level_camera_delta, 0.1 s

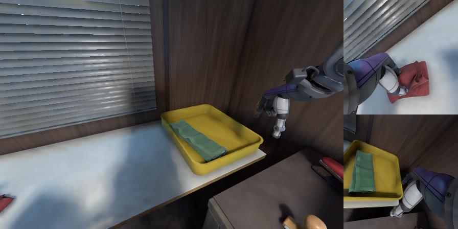R 281 209 316, 0 100 0, 6 0 100, 58, tips 15 -3 124, 15 97 126, 7 43 74, -10 41 66. L -511 360 139, 0 100 0, 39 0 -92, 19, tips 15 -18 124, 16 -61 126, 6 -44 74, -10 -41 66. Base. Head 12 30. Camera 1230, 0 50 87, 100 0 0

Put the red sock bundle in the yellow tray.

R523498481500505500501t500500501i500500500m500500499r500500500 L500503500500500500481t502480496i503518493m500500499r500500498 B500500500
